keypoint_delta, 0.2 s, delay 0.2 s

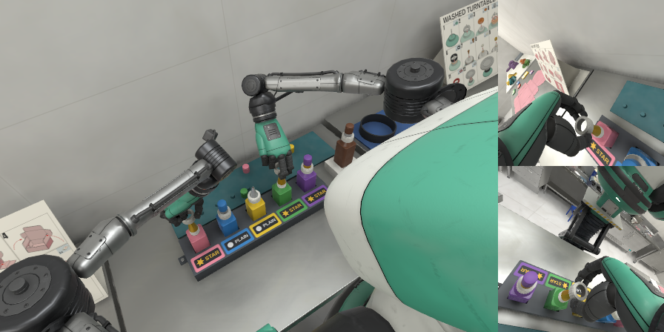R 26 598 522, 0 100 0, 31 0 -95, 27, tips 15 26 124, 24 68 125, 6 69 125, -10 43 56, -22 42 51. L -206 598 386, 0 100 -1, 100 0 6, 27, tips 15 -26 124, 24 -68 125, 6 -68 125, -10 -43 56, -22 -41 51. Base. Camera 776, -7 74 66, 100 10 0

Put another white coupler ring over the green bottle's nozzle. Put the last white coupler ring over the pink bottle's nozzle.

R500535501506500484496500512t500516496i499492498m500492497r500500500l500500500 L501534500484501498513500500t502485496i499508498m500508497r500500500l500500500 B500500500
